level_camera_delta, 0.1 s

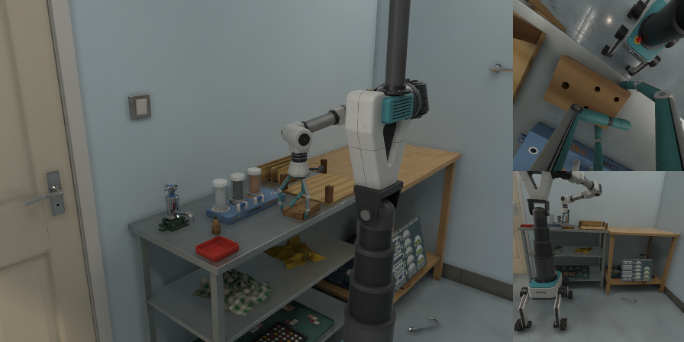R 155 675 1610, 1 100 0, -61 0 -79, 98, tips 0 53 154, 49 27 201, -50 28 201. Base. Camera 1506, 0 30 95, 100 1 0

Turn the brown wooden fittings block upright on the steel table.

R500501500500500500501t500501500i507504500m493504500 B500500500
